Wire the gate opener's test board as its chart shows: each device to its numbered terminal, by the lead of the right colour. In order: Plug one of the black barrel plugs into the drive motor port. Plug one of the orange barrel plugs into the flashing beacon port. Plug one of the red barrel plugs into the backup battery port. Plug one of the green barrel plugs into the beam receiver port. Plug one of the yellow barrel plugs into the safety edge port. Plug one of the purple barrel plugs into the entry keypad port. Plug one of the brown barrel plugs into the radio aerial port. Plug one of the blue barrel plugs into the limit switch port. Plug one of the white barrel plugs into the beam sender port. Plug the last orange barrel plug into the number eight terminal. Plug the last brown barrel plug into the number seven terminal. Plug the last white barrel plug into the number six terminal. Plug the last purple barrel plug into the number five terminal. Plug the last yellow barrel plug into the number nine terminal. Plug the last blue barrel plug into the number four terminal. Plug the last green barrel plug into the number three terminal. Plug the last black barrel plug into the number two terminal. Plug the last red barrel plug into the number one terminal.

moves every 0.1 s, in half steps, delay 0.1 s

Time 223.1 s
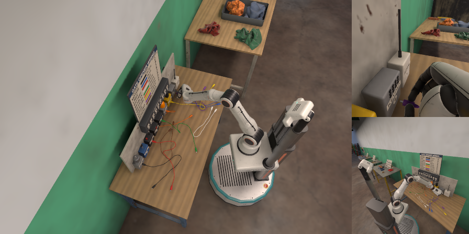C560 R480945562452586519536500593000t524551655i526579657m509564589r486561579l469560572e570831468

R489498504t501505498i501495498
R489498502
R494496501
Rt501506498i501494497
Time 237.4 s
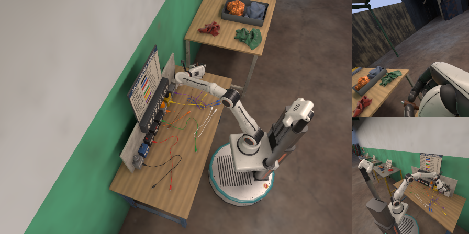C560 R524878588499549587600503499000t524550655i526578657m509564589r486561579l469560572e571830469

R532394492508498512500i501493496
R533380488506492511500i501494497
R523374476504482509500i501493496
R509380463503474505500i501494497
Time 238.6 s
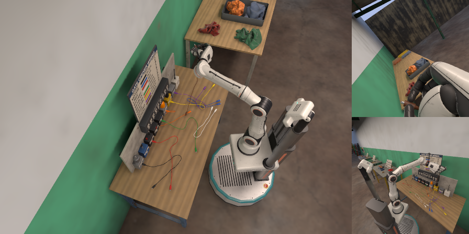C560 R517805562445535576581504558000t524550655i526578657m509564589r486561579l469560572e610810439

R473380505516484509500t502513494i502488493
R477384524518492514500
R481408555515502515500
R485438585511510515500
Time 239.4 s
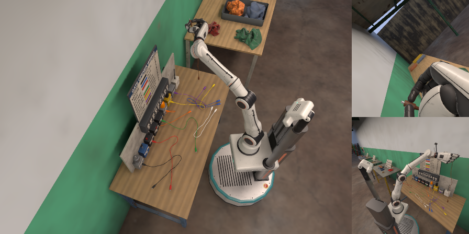C560 R510773588442515580581503558000t524550655i526578657m509564589r486561579l469560572e591816455

R500574594498514498500
R499592567493510493500
R500586543492506490500
R500574529492504490500
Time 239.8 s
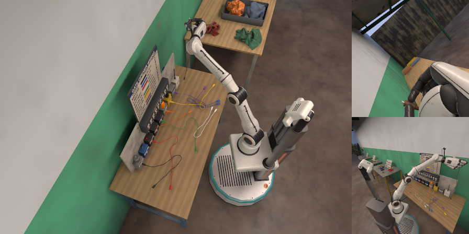C560 R510791607449520584586502552000t524550655i526578657m509564589r486561579l469560572e581825469

R503550517493504495500
R502532509495502497500t501511495i502490494
R502516502t501512494i502489493
Rt501509496i502492495
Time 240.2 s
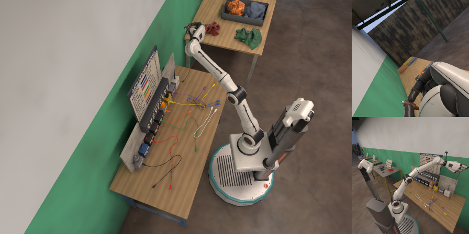C560 R509801611451525584586501550000t524550655i526578657m509564589r486561579l469560572e581826471

Rt501506497i501494497
hold
R505498497
R517498497500502498500
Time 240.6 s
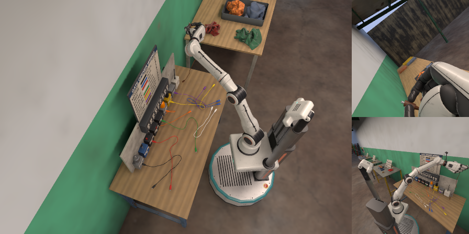C560 R509801611451526583587501550000t524550655i526578657m509564589r486561579l469560572e580826471

R535498501498504498500
R559500502496506497500
R584502500495508497500
R612504500495510493500t501507497
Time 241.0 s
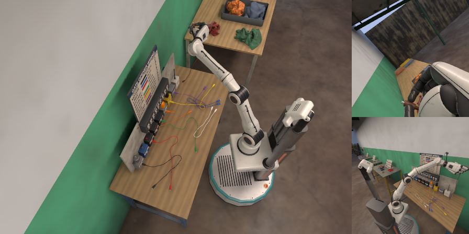C560 R519802612455528585588500547000t524550655i526578657m509564589r486561579l469560572e584824469

R629506497496512491500t501508497i502492496
R634510494498512487500t501509496i502491495
R633514488499508484500t501510495i502490494
R622526482500504482500t502511495i502489494
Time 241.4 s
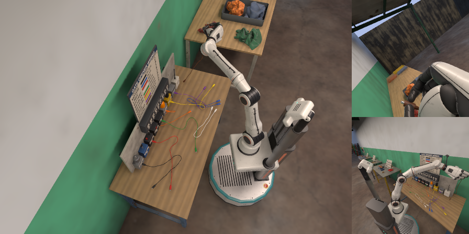C560 R547805612464532587591493541000t524550655i526578657m509564589r486561579l469560572e598816461

R605540476500500480500t502513494i502488493
R568570477496494477500
R529598479493486476500
R499620484491482476500
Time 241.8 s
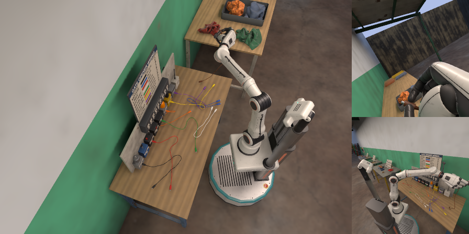C560 R566818607466539586587479544000t524550655i526578657m509564589r486561579l469560572e610810447

R487626483488480477500
R477632481484478480500
R469626480483478484500
R461620480482478486500
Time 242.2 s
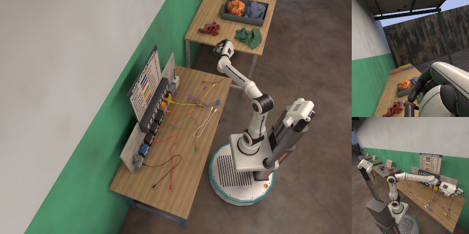C560 R563847603460552575574471560000t524550655i526578657m509564589r486561579l469560572e613810443

R451614478482478486500
R444614474482482488500
R438614473482484490500
R434614472482484490500t501512495i502489494
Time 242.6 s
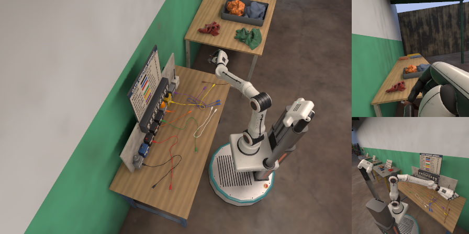C560 R551874598455565561562473574000t524550655i526578657m509564589r486561579l469560572e610810447

R438608473484486491500
R435610471484488491500
R432604472485488491500t502512494
R428600471485486491500i503488493
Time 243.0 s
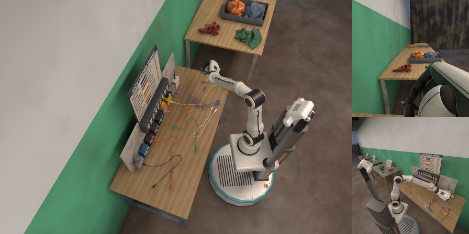C560 R536899592455575548552478582000t524550655i526578658m509564589r486561579l469560572e603813455

R423600468485486491500
R421598466487486491500i502488493
R419596467489486492500
R417592475491486494500
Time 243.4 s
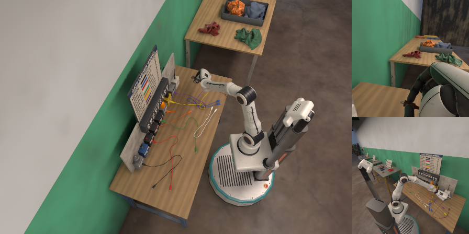C560 R519922585457583536542484589000t524550655i526578658m509564589r486561579l469560572e593818464

R415584485493488495500
R420572494495490497500
R434552505498492500500
R453534509
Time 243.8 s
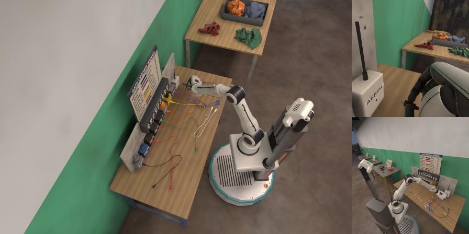C560 R501941582458586528534487593000t525550655i526578658m509564589r486561579l469560572e579828473

R470518508502496502500
R485504505502498502500
hold
Ri502489494
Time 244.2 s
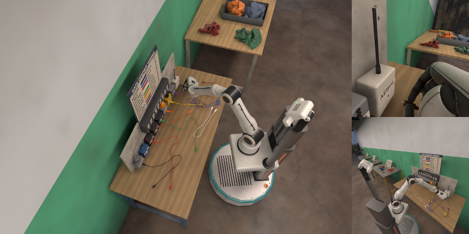C560 R494945584457586527532487594000t525550655i526578658m509564589r486561579l469560572e574833477

Rt501508496i502492495
Rt500506497i501494497
hold
R500496500
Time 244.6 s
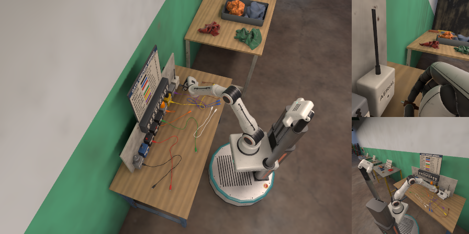C560 R494945584457586527532487594000t524550655i526578658m509564589r486561579l469560572e574833477

R491494504499500494500t501506497
R478492510499502485500
R469494510498502487500
R472498507t501507497
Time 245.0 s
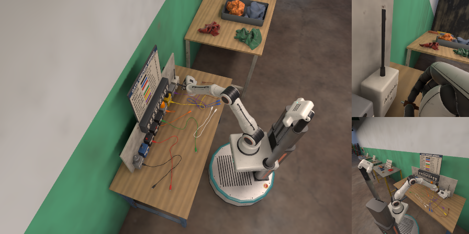C560 R491944585462589527532486594000t524550655i526578658m509564589r486561579l469560572e572835477

R478498506t501508497i502492496
R485496505
R487496504t501506497i501494496
R489496502
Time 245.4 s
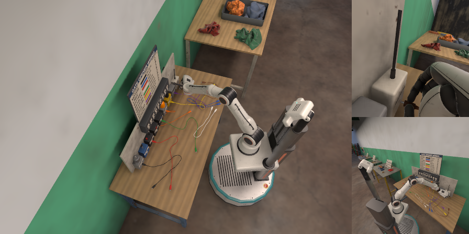C560 R487945587464589526532486594000t524550655i527578658m509564589r486561579l469560572e569839479

R494496501
Rt501507497
Rt501508497i501493496
Rt502509496i502491495
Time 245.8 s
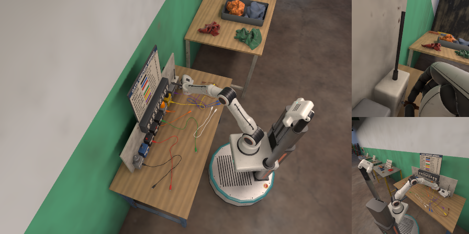C560 R486944587464589526532486594000t524550655i526578657m509564589r486561579l469560572e568839479

Rt502510496i502490495
Rt502511495
R498496498t503515493i503486492m500500501
R496494499t503518491i503484490
R492494498i503483490
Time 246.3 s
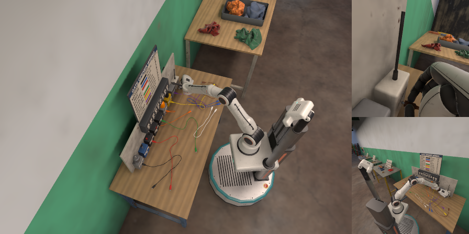C560 R486944587463589526532486594000t524550655i527578657m509564589r486561579l469560572e568839479

R486494499
R486496499t504517492m500500499
R492496500
hold
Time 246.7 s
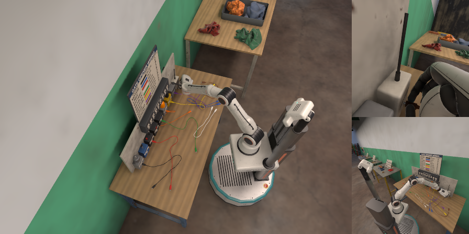C560 R484944588464589526532486594000t522551655i526578658m509564589r486561579l469560572e567840479

hold
hold
hold
R492496500
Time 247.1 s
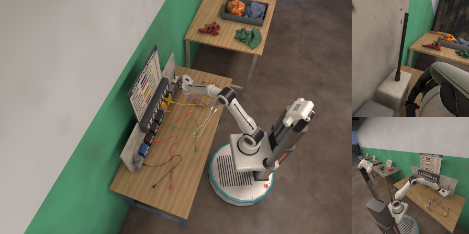C560 R484944588463589526532486594000t522551655i526578658m509564589r486561579l469560572e567840479

R489496502
R485496503
R483496503
R483494503
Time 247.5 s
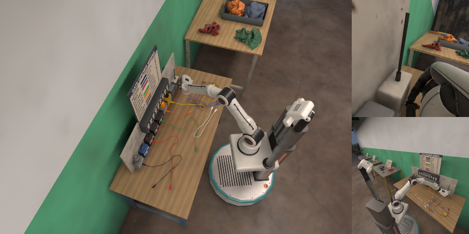C560 R484944588464589526532486594000t521551655i526578658m509564589r486561579l469560572e567841480

hold
hold
hold
hold
R494494499
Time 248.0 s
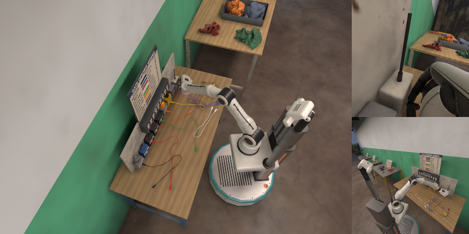C560 R483944588464589526532486594000t521551654i526578658m509564589r486561579l469560572e566841480

R498494498
R500496498
R503496496
R503494496
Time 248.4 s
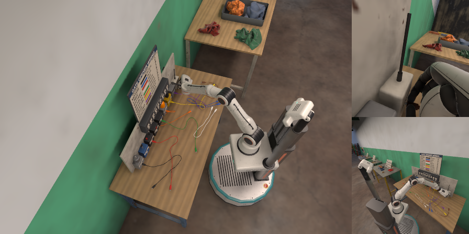C560 R483944588463589526532486594000t521551655i526578658m509564589r486561579l469560572e567841479

hold
hold
Rt502509496i502491495
Rt499500500i500499500
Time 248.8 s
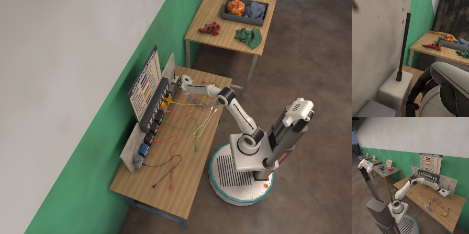C560 R483944588463589526532486594000t522551655i526578658m509564589r486561579l469560572e567841479

Rt500499500i500501500
Rt500498500i499502500
Rt501497500i500502500
Ri500503500
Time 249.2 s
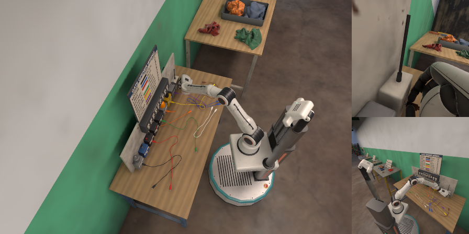C560 R483944588463589526532485594001t522550655i526579658m509564589r486561579l469560572e567840479

Rt501496500i499507499m500499506r500498505l501497503
Rt501499500m500499508l500498504
Rt501500500i499504499m500501510r500497510l501497508
R502498498m500500509r500499506l501499504
